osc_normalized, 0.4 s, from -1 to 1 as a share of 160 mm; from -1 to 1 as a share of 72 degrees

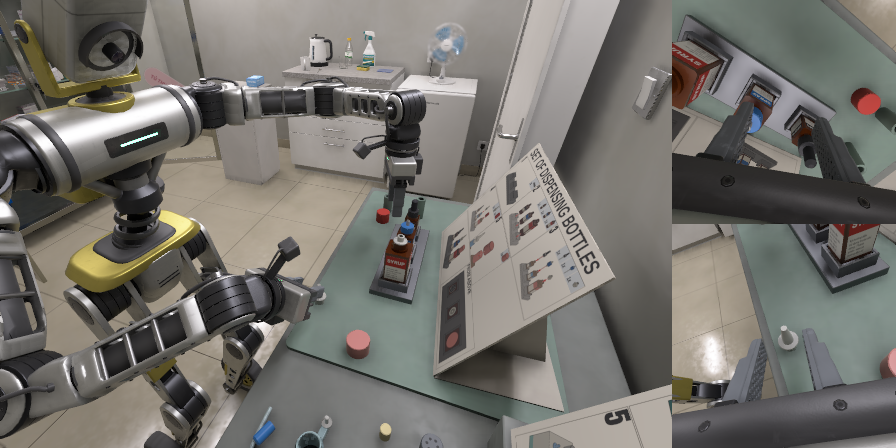R 444 20 81, 3 82 -57, 100 -4 0, 36. L 512 283 143, 0 0 -100, -47 88 0, 58. Camera 700 -344 525, -39 73 -56, 88 47 0

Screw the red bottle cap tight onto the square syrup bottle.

[0.000, 0.000, 0.000, 0.000, 0.000, 0.000, 0.34, -0.257, 0.200, -0.110, 0.002, 0.002, 0.554, -0.05]
